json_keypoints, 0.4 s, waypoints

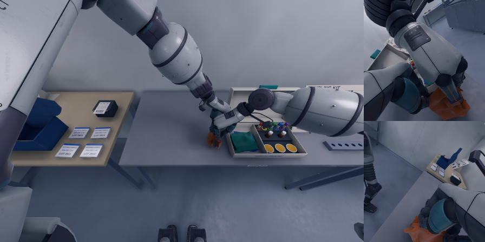R 479 -192 145, -1 -1 -100, -1 100 -1, 0, tips 21 49 153, 31 63 155, 6 62 154. L 566 -198 145, 0 0 -100, 0 100 0, 0, tips 21 -48 153, 30 -65 156, 6 -56 151. Base. Head 0 50. Camera 135 0 671, 64 0 -77, 0 -100 0
{"right": {"points": [479.2, -191.2, 264.7, 478.6, -202.1, 144.8, 478.4, -182.1, 144.6], "thumb": [20.9, 49.0, 153.5], "index": [31.4, 62.5, 155.0], "middle": [6.3, 62.5, 153.5]}, "left": {"points": [566.2, -197.1, 264.9, 566.2, -187.6, 144.9, 566.2, -207.6, 144.9], "thumb": [20.6, -48.1, 153.2], "index": [30.0, -65.1, 155.7], "middle": [6.2, -55.7, 150.9]}, "base": [0.0, 0.0, 0.000], "head": [0.000, 0.873]}

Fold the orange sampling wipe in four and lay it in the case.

{"right": {"points": [479.9, -230.6, 253.6, 479.3, -241.7, 133.7, 479.1, -221.7, 133.5], "thumb": [24.7, 78.9, 140.8], "index": [28.9, 41.7, 145.9], "middle": [6.1, 56.0, 149.7]}, "left": {"points": [567.7, -235.9, 254.5, 567.6, -226.4, 134.5, 567.7, -246.4, 134.6], "thumb": [25.0, -77.9, 140.5], "index": [28.9, -42.1, 145.1], "middle": [6.6, -53.1, 149.4]}, "base": [0.1, 0.1, 0.000], "head": [-0.002, 0.873]}
